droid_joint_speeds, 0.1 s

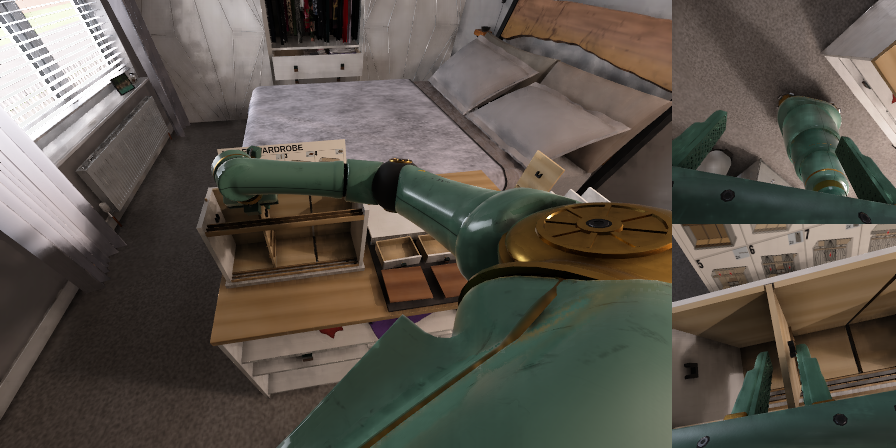R joints 64 32 -68 85 66 -107 115, 597 -252 1028, 46 -31 -83, -56 -83 0, 26. L joints 92 61 -85 120 129 -114 97, 390 269 1133, 0 0 -100, 0 -100 0, 110. Torso joints 443. Base. Head -43 46. Camera 94 -54 1481, 51 -47 -72, -68 -73 0

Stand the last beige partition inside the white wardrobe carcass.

[0.02, 0.02, 0.02, 0.09, 0.08, -0.12, 0.08, 0.77, 0.00, 0.01, 0.00, 0.01, 0.00, 0.00, -0.01, 0.00, 0.000, 0.000, 0.000, 0.00, 0.00, 0.00]
